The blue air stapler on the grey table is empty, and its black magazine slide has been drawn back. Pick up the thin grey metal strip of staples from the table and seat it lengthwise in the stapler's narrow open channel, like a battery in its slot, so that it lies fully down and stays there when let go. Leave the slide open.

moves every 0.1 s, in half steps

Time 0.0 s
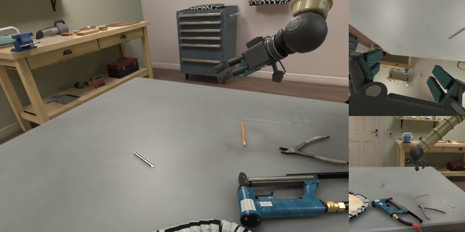C528 R539559421441554560425490435112e626448460

R500500500500500500492
R490502496498500498500
R476506488492498494476
R454512480486498488500e486520508
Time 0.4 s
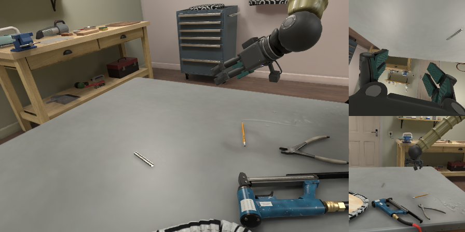C528 R535560419442558557425490435086e625449460

R436520475482496482472e476532508
R422526469478494480500e470538506
R414526465474494478481e466544502
R410524463472494478500e462550498
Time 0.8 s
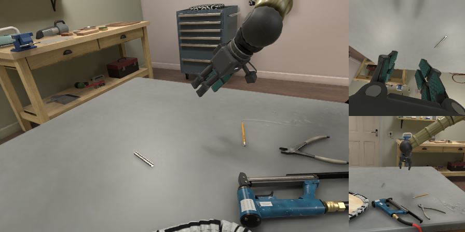C528 R517565412452576544425490434056e618457460

R410524463472494478500e458554494
R410526463472494478500e454560490
R410526463472494478500e450568486
R410528465474494478500e450574480
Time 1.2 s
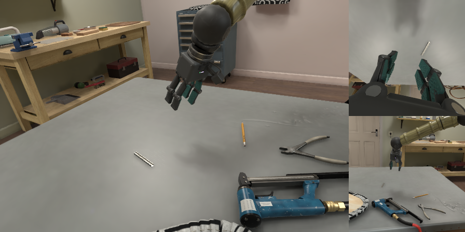C528 R497571404465590525426490434056e608470457

R410530463474494480500e446582470
R414538463476494482500
R420550467478494486500
R430558471484496490500
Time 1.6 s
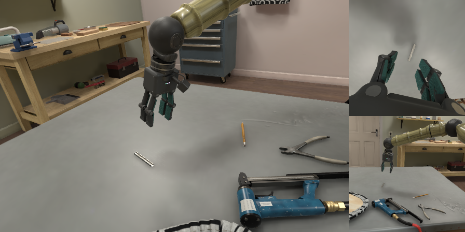C528 R479581397478597508427488433056e595488448

R440558474488498492500
R456548480492498494500
R470534486496498498500
R484518492
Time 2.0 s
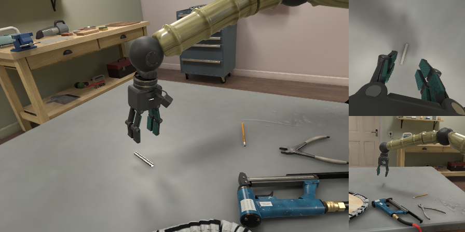C528 R470590394482598502427488433056e588502437

hold
hold
R502498498498500500500
hold
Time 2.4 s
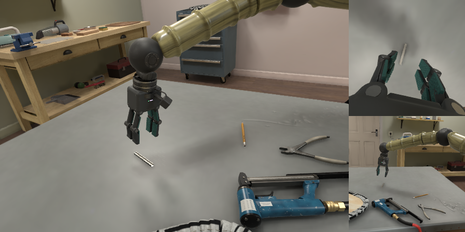C528 R469591394482598502427487433056e588503437

R500500500500500500496
R500506500
R500516500500500500492
R498530504e496522502
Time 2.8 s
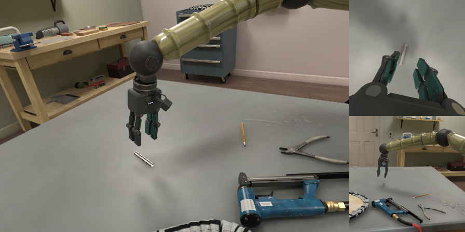C528 R469593394482598502427488433046e588504436

R496540506500500500492e496528502
R496548508e494532500
R496554508502498500495
R496552508
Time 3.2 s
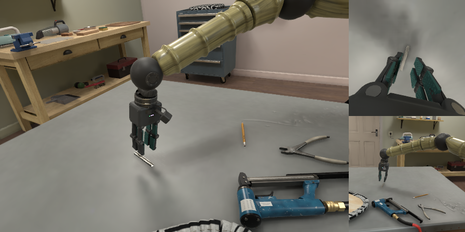C528 R468603396482598502427488432031e586511436

R498546506
R498532504
R500522502
R500512500
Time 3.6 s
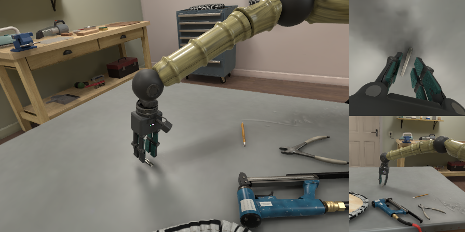C528 R468612397482598502427488432032e585516435

R500504500500500502497
R500500500500500502497
hold
hold
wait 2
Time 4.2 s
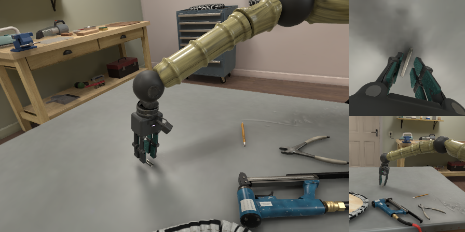C528 R468612397481598502428488432029e585516435

R502496498
hold
hold
R500498498500500500494
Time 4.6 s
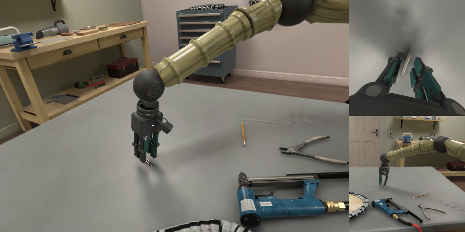C528 R468612397481598502428488432029e585516435

R504504494
R508510490498500498489
R508512490
R506512492
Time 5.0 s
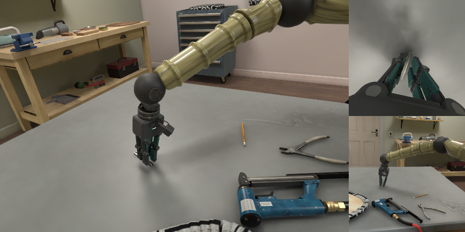C528 R469614395482598501427488432017e585516435

R506508494
hold
hold
R500498500500500500490
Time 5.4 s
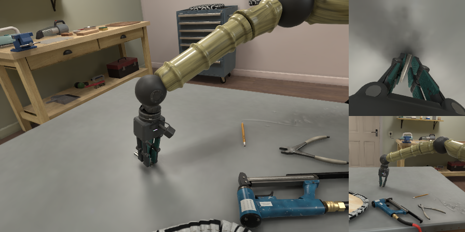C528 R469615395482598501427488432017e585517435

hold
hold
hold
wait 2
R502496498
